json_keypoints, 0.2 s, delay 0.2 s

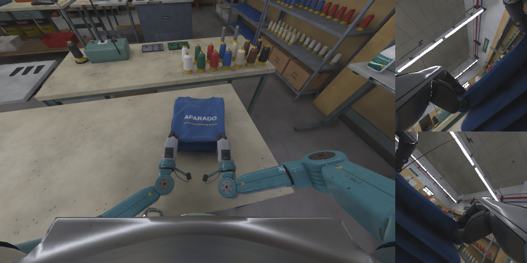R 451 -100 99, 85 -1 -53, 53 -1 85, 3, tips 16 32 125, 22 49 125, 7 50 126. L 461 100 97, 85 -1 -53, -53 1 -85, 3, tips 12 -31 124, 21 -47 125, 5 -50 127. Base. Head 0 54. Camera 122 0 612, 58 0 -81, 0 -100 0
{"right": {"points": [349.4, -99.1, 162.7, 445.0, -100.4, 89.3, 457.0, -100.6, 108.4], "thumb": [16.4, 32.1, 124.6], "index": [21.6, 49.1, 125.3], "middle": [7.1, 50.1, 126.1]}, "left": {"points": [359.2, 101.5, 160.8, 454.6, 100.1, 87.2, 466.6, 99.8, 106.3], "thumb": [11.8, -31.0, 124.4], "index": [21.0, -47.5, 124.7], "middle": [4.8, -49.7, 127.0]}, "base": [0.0, 0.0, 0.000], "head": [0.000, 0.948]}

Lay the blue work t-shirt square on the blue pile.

{"right": {"points": [343.7, -99.4, 159.0, 440.4, -100.7, 87.4, 450.9, -100.8, 104.4], "thumb": [18.2, 63.3, 111.6], "index": [18.3, 28.7, 115.0], "middle": [5.0, 39.4, 120.4]}, "left": {"points": [354.0, 100.7, 158.4, 450.6, 99.2, 86.5, 461.2, 99.0, 103.5], "thumb": [18.5, -62.4, 112.3], "index": [18.4, -27.9, 115.2], "middle": [5.0, -36.6, 119.4]}, "head": [-0.002, 0.948]}
